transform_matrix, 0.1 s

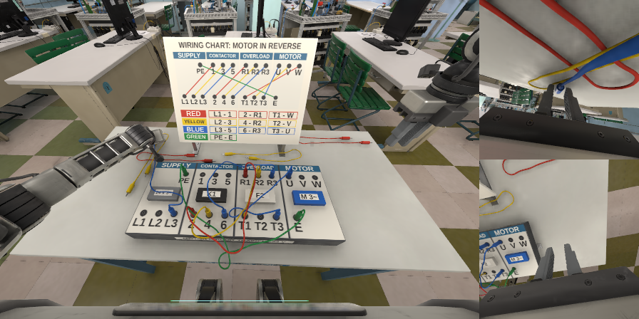R 412 -399 219, -1 0 -100, 1 -100 0, 21. L 622 374 19, 65 31 -70, -42 91 1, 21. Base. Head 0 50. Camera 117 0 496, 64 0 -77, 0 -100 0
right matrix: 1.000 0.006 -0.006 0.412 0.006 -1.000 0.004 -0.399 -0.006 -0.004 -1.000 0.219; gripper: 0.021
left matrix: -0.632 -0.424 0.648 0.622 -0.292 0.906 0.307 0.374 -0.718 0.005 -0.696 0.019; gripper: 0.021
base: 0.000 0.000 0.000
head: 0.000 0.873

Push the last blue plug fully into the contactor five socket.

left matrix: -0.633 -0.422 0.649 0.622 -0.291 0.907 0.306 0.374 -0.718 0.005 -0.696 0.019
head: -0.003 0.872
